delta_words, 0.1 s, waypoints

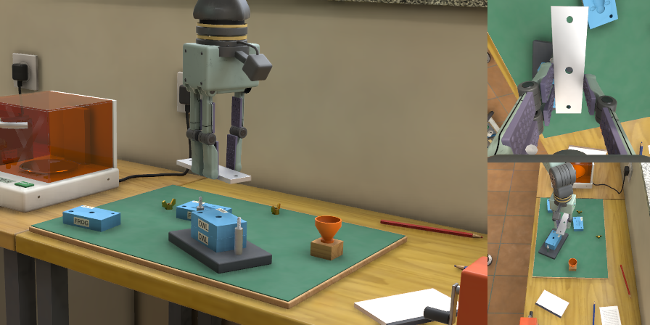R -25 228 1013, 0 100 1, 79 -1 62, 32. Camera 346, 1 22 97, 100 -3 0

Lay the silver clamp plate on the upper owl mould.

R right 8 down 4 near 45 cw 1 close 8
